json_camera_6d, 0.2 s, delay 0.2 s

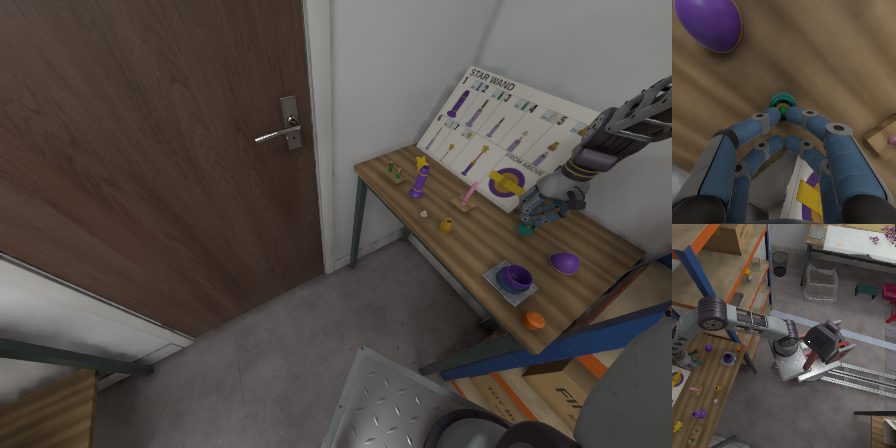R 551 -23 632, 1 62 78, -96 -21 18, 5, tips 18 -11 147, 18 10 147, -18 8 146, -18 -8 146. Base. Head 26 52. Camera 1327, 0 -62 -78
{"arm": {"position": [0.551, -0.023, 0.632], "rotation": [-0.277, 0.752, -0.598, -0.961, -0.213, 0.177], "gripper": 0.005, "thumb": [0.018, -0.011, 0.147], "index": [0.018, 0.010, 0.147], "middle": [-0.018, 0.008, 0.146], "ring": [-0.018, -0.008, 0.146]}, "base": [0.000, 0.000, 0.000], "head": [0.454, 0.900]}

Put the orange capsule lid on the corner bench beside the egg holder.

{"arm": {"position": [0.551, -0.022, 0.632], "rotation": [-0.277, 0.752, -0.598, -0.961, -0.213, 0.177], "gripper": 0.019, "thumb": [0.018, -0.018, 0.147], "index": [0.018, 0.018, 0.147], "middle": [-0.018, 0.017, 0.146], "ring": [-0.018, -0.017, 0.146]}, "base": [0.000, 0.000, 0.000], "head": [0.454, 0.900]}
